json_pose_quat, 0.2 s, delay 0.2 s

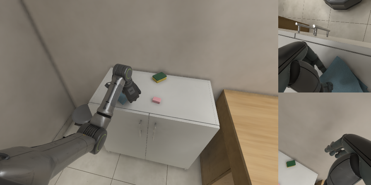R 709 -36 798, 0 0 -100, 100 0 0, 114, tips 18 -13 147, 25 124 148, 5 125 149, -15 125 145, -33 123 122. L 720 227 37, 57 34 -75, 41 67 61, 11, tips 18 -35 148, 18 -76 149, 8 -52 87, -12 -49 78, -25 -46 71. Head 13 45. Camera 137 19 681, 69 16 -71, 22 -98 0
{"right": {"position": [0.709, -0.036, 0.798], "rotation": [0.000, -0.707, -0.707, 0.002], "gripper": 0.114, "thumb": [0.018, -0.013, 0.147], "index": [0.025, 0.124, 0.148], "middle": [0.005, 0.125, 0.149], "ring": [-0.015, 0.125, 0.145], "little": [-0.033, 0.123, 0.122]}, "left": {"position": [0.720, 0.227, 0.037], "rotation": [0.228, 0.301, 0.886, 0.268], "gripper": 0.011, "thumb": [0.018, -0.035, 0.148], "index": [0.018, -0.076, 0.149], "middle": [0.008, -0.052, 0.087], "ring": [-0.012, -0.049, 0.078], "little": [-0.025, -0.046, 0.071]}, "head": [0.220, 0.779]}

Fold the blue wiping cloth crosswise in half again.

{"left": {"position": [0.712, 0.214, 0.063], "rotation": [0.229, 0.299, 0.887, 0.267], "gripper": 0.019, "thumb": [0.018, -0.030, 0.148], "index": [0.018, -0.081, 0.149], "middle": [0.008, -0.052, 0.088], "ring": [-0.012, -0.048, 0.079]}}
